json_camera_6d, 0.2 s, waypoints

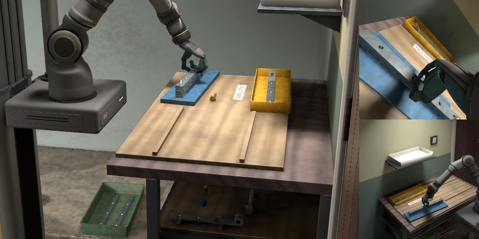R 46 -156 2009, -12 91 40, 95 22 -21, 8, tips 14 22 92, 15 54 92, 5 30 60. Base. Camera 622, 0 -94 -35
{"arm": {"position": [0.046, -0.156, 2.009], "rotation": [0.282, -0.357, 0.891, 0.951, 0.224, -0.211], "gripper": 0.008, "thumb": [0.014, 0.022, 0.092], "index": [0.015, 0.054, 0.092], "middle": [0.005, 0.030, 0.060]}, "base": [0.000, 0.000, 0.000]}

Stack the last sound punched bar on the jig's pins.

{"arm": {"position": [0.046, -0.156, 2.008], "rotation": [0.282, -0.356, 0.891, 0.951, 0.225, -0.211], "gripper": 0.000, "thumb": [0.014, 0.025, 0.090], "index": [0.015, 0.050, 0.090], "middle": [0.005, 0.030, 0.060]}, "base": [0.000, 0.000, 0.000]}
